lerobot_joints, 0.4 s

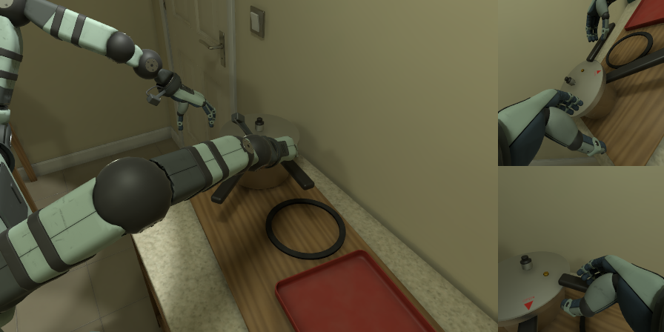R joints 123 13 40 75 6 -5 13, 676 13 204, 9 71 -70, 99 -9 4, 48, tips 13 9 104, 17 70 105, 3 70 105, -10 70 102. L joints 156 23 16 108 19 -13 -25, 546 209 204, 1 0 -100, -98 21 -1, 70, tips 13 2 105, 18 -80 105, 3 -81 105, -11 -81 103. Torso joints 690. Base. Camera 324 -600 712, 33 71 -62, 90 -43 0
{"right_j1.pos": 122.9, "right_j2.pos": 12.6, "right_j3.pos": 40.4, "right_j4.pos": 75.3, "right_j5.pos": 5.8, "right_j6.pos": -5.5, "right_j7.pos": 13.4, "right_grip.pos": 60, "right_thumb_x.pos": 12.9, "right_thumb_y.pos": 9.2, "right_thumb_z.pos": 104.1, "right_index_x.pos": 17.1, "right_index_y.pos": 69.8, "right_index_z.pos": 105.5, "right_middle_x.pos": 3.1, "right_middle_y.pos": 70.0, "right_middle_z.pos": 105.2, "right_ring_x.pos": -10.4, "right_ring_y.pos": 69.8, "right_ring_z.pos": 102.3, "left_j1.pos": 156.4, "left_j2.pos": 22.7, "left_j3.pos": 16.4, "left_j4.pos": 107.9, "left_j5.pos": 18.6, "left_j6.pos": -12.8, "left_j7.pos": -25.1, "left_grip.pos": 87, "left_thumb_x.pos": 12.5, "left_thumb_y.pos": 2.2, "left_thumb_z.pos": 104.6, "left_index_x.pos": 17.6, "left_index_y.pos": -80.2, "left_index_z.pos": 105.3, "left_middle_x.pos": 3.4, "left_middle_y.pos": -80.6, "left_middle_z.pos": 105.3, "left_ring_x.pos": -10.9, "left_ring_y.pos": -81.3, "left_ring_z.pos": 102.6, "t1.pos": 690.0, "forward.pos": 0.0, "left.pos": 0.0, "turn_left.pos": 0.0}

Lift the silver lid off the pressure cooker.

{"right_j1.pos": 111.8, "right_j2.pos": 5.5, "right_j3.pos": 40.8, "right_j4.pos": 50.3, "right_j5.pos": -0.8, "right_j6.pos": -22.1, "right_j7.pos": 8.5, "right_grip.pos": 59, "right_thumb_x.pos": 13.0, "right_thumb_y.pos": 9.9, "right_thumb_z.pos": 103.8, "right_index_x.pos": 17.1, "right_index_y.pos": 69.9, "right_index_z.pos": 105.5, "right_middle_x.pos": 3.2, "right_middle_y.pos": 70.0, "right_middle_z.pos": 105.1, "right_ring_x.pos": -10.4, "right_ring_y.pos": 70.0, "right_ring_z.pos": 102.3, "left_j1.pos": 157.1, "left_j2.pos": 23.0, "left_j3.pos": 16.1, "left_j4.pos": 108.6, "left_j5.pos": 18.7, "left_j6.pos": -12.9, "left_j7.pos": -25.4, "left_grip.pos": 87, "left_thumb_x.pos": 12.6, "left_thumb_y.pos": 2.1, "left_thumb_z.pos": 104.6, "left_index_x.pos": 17.6, "left_index_y.pos": -80.4, "left_index_z.pos": 105.3, "left_middle_x.pos": 3.5, "left_middle_y.pos": -81.1, "left_middle_z.pos": 105.2, "left_ring_x.pos": -10.9, "left_ring_y.pos": -81.5, "left_ring_z.pos": 102.6, "t1.pos": 690.0, "forward.pos": 0.0, "left.pos": -0.1, "turn_left.pos": 0.0}
